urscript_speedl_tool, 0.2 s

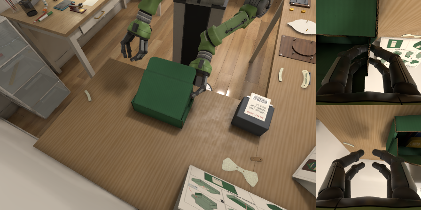R -146 492 554, -43 76 -49, 84 14 -52, 18, tips 18 -17 146, 18 17 146, -18 17 146, -18 -17 146. L 101 556 386, -38 43 -82, 91 2 -41, 0, tips 19 8 145, 18 -5 144, -18 -7 145, -18 5 145. Base. Camera 1463, -5 85 52, 100 6 0

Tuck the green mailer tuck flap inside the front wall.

speedl(in_tool([-0.077, 0.033, -0.141, -0.20, 1.06, -0.18]), a=5) # right
rq_move(218) # right
set_thumb([0.000, 0.000, 0.000]) # right
set_index([0.000, 0.000, 0.000]) # right
set_middle([0.000, 0.000, 0.000]) # right
set_ring([0.000, 0.000, 0.000]) # right
speedl(in_tool([0.000, 0.001, 0.002, 0.00, 0.00, 0.00]), a=5) # left
rq_move(255) # left
set_thumb([0.000, 0.000, 0.000]) # left
set_index([0.000, 0.000, 0.000]) # left
set_middle([0.000, 0.000, 0.000]) # left
set_ring([0.000, 0.000, 0.000]) # left
set_base([0.000, 0.000, 0.00])
